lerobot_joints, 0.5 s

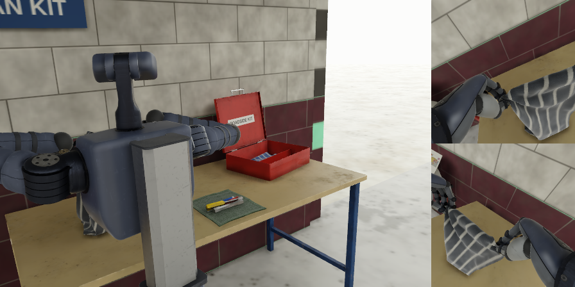R joints 66 66 -54 133 62 -69 64, 477 -175 290, 11 31 -94, 98 12 15, 0, tips 16 40 125, 22 49 125, 8 48 126, -13 47 121, -28 49 109. L joints 105 35 -103 125 48 -68 105, 503 27 259, 15 -26 -96, -99 3 -16, 0, tips 17 -45 122, 21 -59 126, 4 -56 124, -12 -52 122, -28 -54 109. Torso joints 731. Base. Camera -832 430 697, 74 -62 -25, -65 -76 -4
{"right_j1.pos": 66.3, "right_j2.pos": 66.2, "right_j3.pos": -53.6, "right_j4.pos": 133.5, "right_j5.pos": 62.1, "right_j6.pos": -69.0, "right_j7.pos": 63.8, "right_grip.pos": 0, "right_thumb_x.pos": 15.9, "right_thumb_y.pos": 39.9, "right_thumb_z.pos": 124.9, "right_index_x.pos": 21.6, "right_index_y.pos": 48.7, "right_index_z.pos": 125.1, "right_middle_x.pos": 7.8, "right_middle_y.pos": 48.0, "right_middle_z.pos": 126.0, "right_ring_x.pos": -12.7, "right_ring_y.pos": 46.8, "right_ring_z.pos": 121.4, "right_little_x.pos": -27.6, "right_little_y.pos": 48.6, "right_little_z.pos": 109.4, "left_j1.pos": 105.1, "left_j2.pos": 35.2, "left_j3.pos": -103.3, "left_j4.pos": 125.5, "left_j5.pos": 48.4, "left_j6.pos": -68.5, "left_j7.pos": 104.7, "left_grip.pos": 0, "left_thumb_x.pos": 16.8, "left_thumb_y.pos": -44.6, "left_thumb_z.pos": 122.1, "left_index_x.pos": 20.7, "left_index_y.pos": -58.9, "left_index_z.pos": 125.7, "left_middle_x.pos": 4.2, "left_middle_y.pos": -56.2, "left_middle_z.pos": 124.5, "left_ring_x.pos": -12.3, "left_ring_y.pos": -51.6, "left_ring_z.pos": 122.0, "left_little_x.pos": -27.5, "left_little_y.pos": -53.8, "left_little_z.pos": 109.3, "t1.pos": 731.0, "forward.pos": 0.0, "left.pos": 0.0, "turn_left.pos": 0.0}

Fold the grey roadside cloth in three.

{"right_j1.pos": 61.4, "right_j2.pos": 70.1, "right_j3.pos": -54.9, "right_j4.pos": 138.1, "right_j5.pos": 59.2, "right_j6.pos": -66.2, "right_j7.pos": 66.5, "right_grip.pos": 0, "right_thumb_x.pos": 19.1, "right_thumb_y.pos": 73.3, "right_thumb_z.pos": 108.4, "right_index_x.pos": 19.2, "right_index_y.pos": 31.2, "right_index_z.pos": 116.6, "right_middle_x.pos": 5.3, "right_middle_y.pos": 38.7, "right_middle_z.pos": 120.7, "right_ring_x.pos": -12.7, "right_ring_y.pos": 46.8, "right_ring_z.pos": 121.5, "right_little_x.pos": -27.6, "right_little_y.pos": 49.0, "right_little_z.pos": 109.4, "left_j1.pos": 103.3, "left_j2.pos": 34.7, "left_j3.pos": -104.9, "left_j4.pos": 130.4, "left_j5.pos": 46.3, "left_j6.pos": -71.0, "left_j7.pos": 109.4, "left_grip.pos": 0, "left_thumb_x.pos": 18.9, "left_thumb_y.pos": -66.7, "left_thumb_z.pos": 110.8, "left_index_x.pos": 19.8, "left_index_y.pos": -40.8, "left_index_z.pos": 118.4, "left_middle_x.pos": 4.6, "left_middle_y.pos": -49.1, "left_middle_z.pos": 121.1, "left_ring_x.pos": -12.4, "left_ring_y.pos": -51.6, "left_ring_z.pos": 122.1, "left_little_x.pos": -27.6, "left_little_y.pos": -53.8, "left_little_z.pos": 109.3, "t1.pos": 731.2, "forward.pos": -0.2, "left.pos": 0.0, "turn_left.pos": 0.0}
